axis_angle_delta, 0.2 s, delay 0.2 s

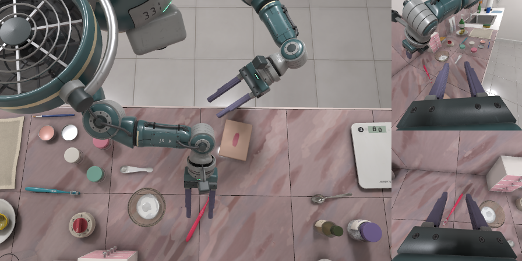R 531 -248 186, 51 -54 -67, -72 -69 0, 46. L 366 -23 257, -24 -89 -39, -97 26 0, 38. Camera 513 -226 1012, -18 15 -97, 70 72 -2

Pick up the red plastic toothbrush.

right position: 0.0 0.0 -4.1
left position: 0.0 0.0 -4.1
